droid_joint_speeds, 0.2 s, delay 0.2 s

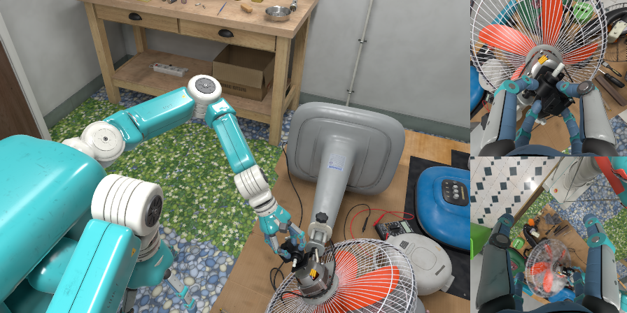R joints 103 24 -50 92 105 -112 5, 353 19 1189, 0 -1 -100, 0 100 -1, 126, tips 0 -73 123, 72 0 123, 0 72 123, -72 0 123. L joints 53 83 -68 115 -126 43 -30, 509 379 916, 59 -14 -79, -6 -99 13, 33, tips 0 25 122, 29 0 122, 0 -22 123, -32 0 122. Torso joints 460. Camera 600 -229 1776, -28 69 -67, 92 38 0

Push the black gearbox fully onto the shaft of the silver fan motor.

[0.00, 0.00, 0.00, 0.00, 0.00, 0.00, 0.00, 0.00, 0.000, 0.000, 0.000, 0.000, 0.000, 0.000, 0.000, 0.000, 0.000, 0.000, 0.000, 0.000, -0.01, -0.11, -0.01, -0.12, -0.03, -0.01, -0.02, 0.85, 0.000, 0.000, 0.000, 0.000, 0.000, 0.000, 0.000, -0.005, 0.000, 0.000, 0.000, 0.000, 0.000]
